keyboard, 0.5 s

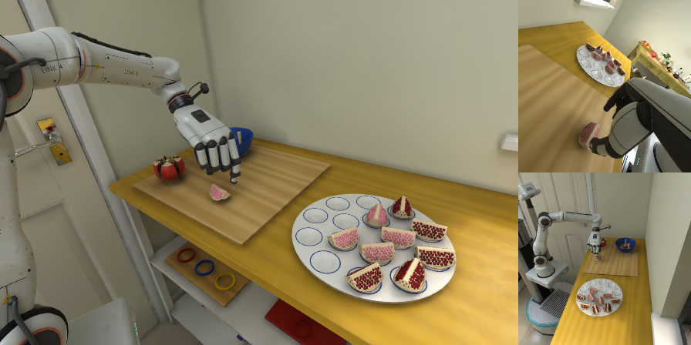R -136 353 655, 1 100 -1, 77 -1 -64, 48, tips 21 19 177, 21 114 178, 9 62 105, -14 57 94, -30 55 85. Base. Camera 452, -4 48 88, 100 9 0

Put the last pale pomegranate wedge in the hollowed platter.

> a13 f6 w7 e1
